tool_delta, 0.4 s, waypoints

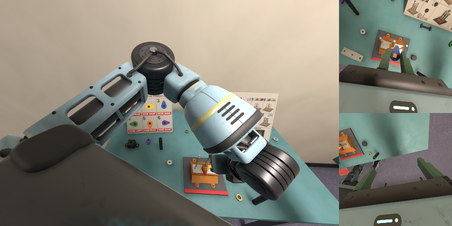R 503 282 138, -1 100 1, 100 1 -5, 109. L 173 392 197, -1 86 51, 100 0 1, 26. Base. Camera 598, 0 65 76, 100 0 0

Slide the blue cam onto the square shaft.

R500499500500499500500 L498505500497500504495 B500500500
